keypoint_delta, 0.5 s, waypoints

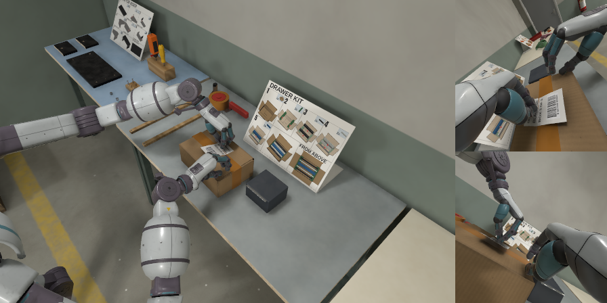R -30 877 776, 54 71 45, 56 -70 45, 11, tips 22 44 152, 29 75 155, 5 76 154. L -26 886 925, 15 99 -8, -85 17 50, 0, tips 19 -58 150, 31 -62 154, 6 -62 153. Base. Camera 1009, 0 71 70, 100 0 0

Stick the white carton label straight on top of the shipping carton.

R503504502493508495505494505t499490502i500500500m500500500 L460511480498501503498502503t507474486i498521490m501510495 B500500500
